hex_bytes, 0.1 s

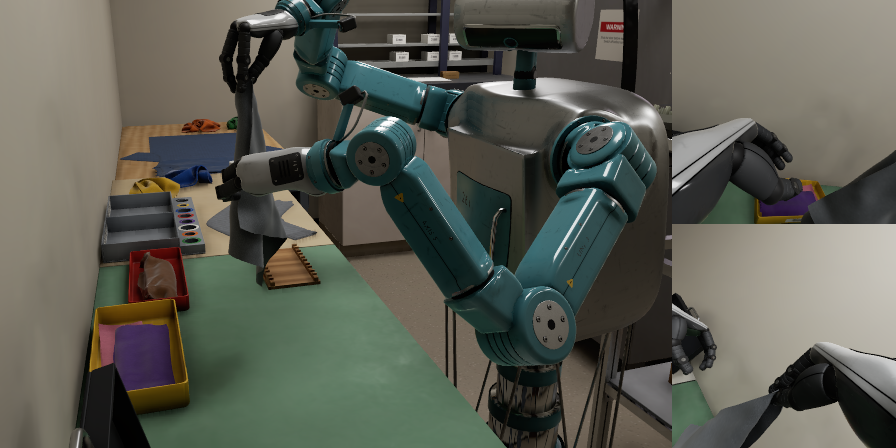R -146 105 1025, -32 91 -27, -70 -42 -58, 0, tips 15 42 125, 25 49 125, 4 48 126. L -119 224 871, -38 44 81, 91 0 42, 25, tips 15 -27 125, 21 -67 125, 4 -67 125. Base. Camera 589, 0 31 95, 100 0 0

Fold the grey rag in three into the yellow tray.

7DC7CF89080283C77BFFF8008008008008008008008008007CC8108087C87D6815BEB800800800800800800800800800800800800
